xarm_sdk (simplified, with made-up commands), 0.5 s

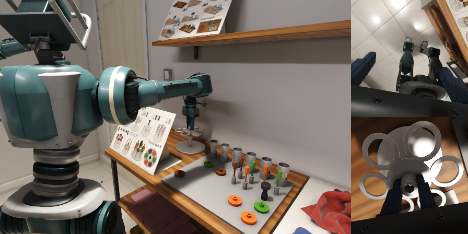R 538 -425 131, 0 0 -100, -84 -54 0, 25. L 307 171 390, 0 0 -100, 0 -100 0, 110. Base. Camera -552 -432 511, 96 8 -28, 8 -100 -1
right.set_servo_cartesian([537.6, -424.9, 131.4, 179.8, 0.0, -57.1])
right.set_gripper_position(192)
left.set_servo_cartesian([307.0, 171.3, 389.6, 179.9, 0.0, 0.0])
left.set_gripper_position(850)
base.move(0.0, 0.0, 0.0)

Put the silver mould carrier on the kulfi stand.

right.set_servo_cartesian([536.2, -425.6, 100.9, 179.5, 0.2, -57.0])
right.set_gripper_position(0)
left.set_servo_cartesian([308.7, 170.3, 389.1, 180.0, 0.1, 0.0])
